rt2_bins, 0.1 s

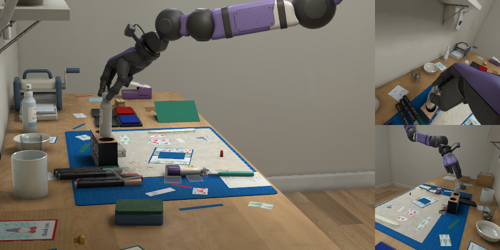R 240 630 929, -19 42 -89, 91 41 -1, 13, tips 17 34 122, 24 62 122, 6 61 123, -8 28 64, -17 31 57. Camera -1268 766 1240, 95 -21 -25, -21 -98 2

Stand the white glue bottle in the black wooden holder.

0 128 128 123 127 127 128 254 128 128 128 128 128 128 128 128 128 128 128 128 128 128 128
